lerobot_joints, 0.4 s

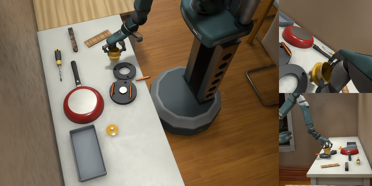R joints 5 36 133 -32 8, 533 -24 101, 13 8 -99, 97 -21 11, 32, tips 16 15 110, 16 79 111, 7 45 63. Torso joints 755. Base. Camera 793 875 1293, -21 -46 -87, -92 39 2
{"j1.pos": 5.3, "j2.pos": 35.5, "j3.pos": 133.0, "j4.pos": -32.2, "j5.pos": 8.5, "grip.pos": 33, "thumb_x.pos": 15.7, "thumb_y.pos": 14.8, "thumb_z.pos": 110.4, "index_x.pos": 15.7, "index_y.pos": 78.6, "index_z.pos": 110.7, "middle_x.pos": 6.7, "middle_y.pos": 44.7, "middle_z.pos": 62.8, "t1.pos": 754.9, "forward.pos": 0.0, "left.pos": 0.0, "turn_left.pos": 0.0}

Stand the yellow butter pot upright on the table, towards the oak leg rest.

{"j1.pos": 7.7, "j2.pos": 37.0, "j3.pos": 128.4, "j4.pos": -27.9, "j5.pos": -6.4, "grip.pos": 17, "thumb_x.pos": 16.1, "thumb_y.pos": 27.3, "thumb_z.pos": 108.5, "index_x.pos": 16.5, "index_y.pos": 66.1, "index_z.pos": 107.2, "middle_x.pos": 6.7, "middle_y.pos": 44.8, "middle_z.pos": 62.8, "t1.pos": 755.0, "forward.pos": 0.0, "left.pos": 0.0, "turn_left.pos": 0.0}
